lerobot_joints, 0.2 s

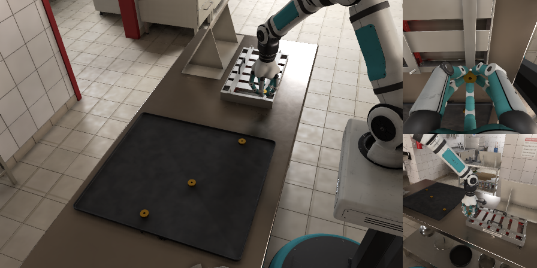R joints 40 34 103 0 43 -166, 468 -348 78, 0 0 -100, -58 81 0, 21, tips 0 -19 146, 18 -6 146, 11 16 146, -10 15 145, -17 -6 146. Torso joints 742. Base. Camera 273 784 933, 28 -67 -69, -94 -35 -4
{"j1.pos": 40.4, "j2.pos": 34.0, "j3.pos": 103.0, "j4.pos": -0.1, "j5.pos": 42.7, "j6.pos": -166.1, "grip.pos": 13, "thumb_x.pos": 0.0, "thumb_y.pos": -18.9, "thumb_z.pos": 146.0, "index_x.pos": 18.0, "index_y.pos": -5.5, "index_z.pos": 146.4, "middle_x.pos": 11.3, "middle_y.pos": 15.5, "middle_z.pos": 146.0, "ring_x.pos": -10.1, "ring_y.pos": 14.6, "ring_z.pos": 145.5, "little_x.pos": -17.2, "little_y.pos": -5.9, "little_z.pos": 145.8, "t1.pos": 741.8, "forward.pos": 0.0, "left.pos": 0.0, "turn_left.pos": 0.0}

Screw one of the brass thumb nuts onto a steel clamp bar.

{"j1.pos": 40.5, "j2.pos": 34.5, "j3.pos": 103.2, "j4.pos": -0.1, "j5.pos": 42.1, "j6.pos": -166.2, "grip.pos": 4, "thumb_x.pos": 0.0, "thumb_y.pos": -11.9, "thumb_z.pos": 142.2, "index_x.pos": 7.8, "index_y.pos": -2.3, "index_z.pos": 141.0, "middle_x.pos": 5.4, "middle_y.pos": 6.8, "middle_z.pos": 141.0, "ring_x.pos": -5.3, "ring_y.pos": 7.7, "ring_z.pos": 141.3, "little_x.pos": -7.5, "little_y.pos": -2.5, "little_z.pos": 140.9, "t1.pos": 741.8, "forward.pos": 0.0, "left.pos": -0.2, "turn_left.pos": 0.0}
